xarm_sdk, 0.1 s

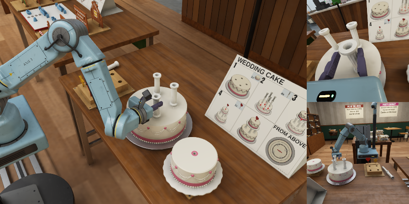R 572 -339 183, 98 16 -10, 16 -99 1, 46. Camera 114 -970 854, 43 63 -65, 82 -57 -1
arm.set_servo_cartesian([572.2, -339.5, 182.6, 175.9, -84.0, 13.3])
arm.set_gripper_position(543)

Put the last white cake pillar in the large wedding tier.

arm.set_servo_cartesian([573.3, -345.0, 182.6, 175.9, -84.0, 13.3])
